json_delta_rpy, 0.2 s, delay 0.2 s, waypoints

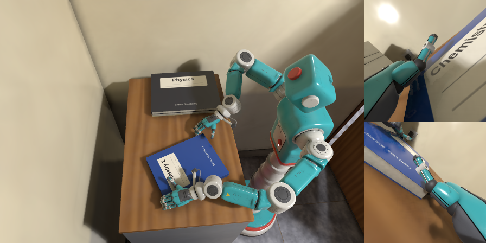R 396 -11 4, 25 30 -92, 93 18 31, 16, tips 70 41 41, 12 70 80, 3 65 83, -8 65 80, -20 72 66. L 552 232 0, 51 -11 -85, -84 -29 -46, 11, tips 70 -41 41, 13 -62 82, 3 -62 83, -8 -62 80, -20 -72 66. Camera 531 514 824, -5 -59 -81, -100 8 0

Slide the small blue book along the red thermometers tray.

{"right": {"position": {"x": -38.6, "y": 18.2, "z": 0.0}, "rotation": {"roll": -0.1, "pitch": 0.8, "yaw": 2.1}, "grip": 0.21, "thumb": {"thumb_x": -0.5, "thumb_y": -0.4, "thumb_z": -0.5}, "index": {"index_x": 3.8, "index_y": -7.1, "index_z": 3.6}, "middle": {"middle_x": 0.0, "middle_y": -0.1, "middle_z": 0.0}, "ring": {"ring_x": 0.0, "ring_y": -0.1, "ring_z": 0.0}, "little": {"little_x": 0.0, "little_y": 0.1, "little_z": 0.0}}, "left": {"position": {"x": -6.2, "y": -3.7, "z": 2.0}, "rotation": {"roll": 0.1, "pitch": 0.2, "yaw": 0.1}, "thumb": {"thumb_x": 0.5, "thumb_y": 0.0, "thumb_z": 0.0}, "index": {"index_x": 2.5, "index_y": 0.1, "index_z": 2.1}, "middle": {"middle_x": 0.0, "middle_y": 0.1, "middle_z": 0.0}, "ring": {"ring_x": 0.0, "ring_y": 0.1, "ring_z": 0.0}, "little": {"little_x": 0.0, "little_y": -0.1, "little_z": 0.0}}}
